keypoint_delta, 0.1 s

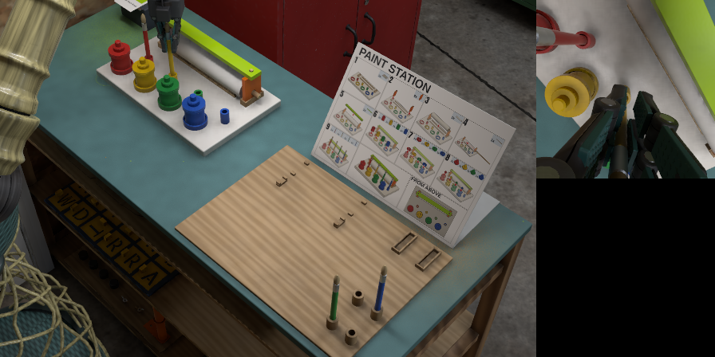R -249 1254 1633, 0 100 -1, 100 0 -9, 11. Base. Camera 1407, 0 73 68, 100 0 0

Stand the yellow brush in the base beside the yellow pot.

R500505501511501499490500501 B500500500
